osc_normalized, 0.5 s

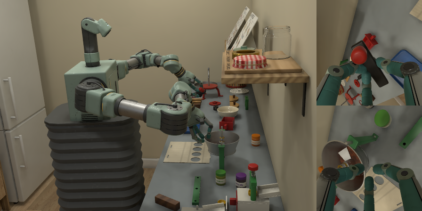R 492 -65 176, 40 11 -91, -91 13 -39, 18, tips 0 -19 145, 14 8 144, -14 8 144. L 497 382 256, 59 23 -77, -42 -73 -54, 13, tips 0 22 146, 6 -9 141, -6 -9 141. Base. Camera 404 -1548 800, -7 95 -30, 100 5 -6

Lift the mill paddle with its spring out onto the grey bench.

[0.399, 0.317, 0.064, -0.132, 0.460, 0.000, 0.61, 0.000, 0.000, 0.000, 0.000, 0.000, 0.000, 0.000, 0.000, 0.000, 0.000, 0.002, -0.001, 0.000, 0.000, 0.000, 0.72, 0.000, 0.000, 0.000, 0.000, 0.000, 0.000, 0.000, 0.000, 0.000, 0.000, 0.000, 0.000]
